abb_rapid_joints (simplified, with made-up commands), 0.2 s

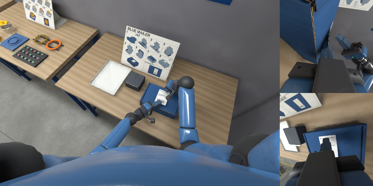R joints 4 2 105 13 -87 26, 524 -202 128, 36 19 -91, -42 -84 -34, 0. L joints -35 -4 78 98 -21 -6, 448 -141 96, 54 -82 -21, 21 -11 97, 0. Torso joints 819. Base. Head -2 61. Camera 95 -3 876, 48 -2 -88, -3 -100 0
T_ROB_R: MoveAbsJ [4.4,2.0,105.4,12.6,-86.7,25.9], v10, fine, tool0;
T_ROB_R: g_MoveTo 0.0;
T_ROB_L: MoveAbsJ [-35.0,-4.4,78.2,97.7,-21.4,-6.3], v10, fine, tool0;
T_ROB_L: g_MoveTo 0.3;
Set_torso [818.7];
Set_base [0.0,0.0,0.0];
Set_head [-1.9,61.2];

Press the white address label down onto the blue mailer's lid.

T_ROB_R: MoveAbsJ [1.9,2.6,102.2,11.8,-83.5,27.7], v150, fine, tool0;
T_ROB_R: g_MoveTo 0.3;
T_ROB_L: MoveAbsJ [-35.0,-4.5,78.3,97.6,-21.3,-6.3], v10, fine, tool0;
T_ROB_L: g_MoveTo 0.2;
Set_head [-2.0,61.2];
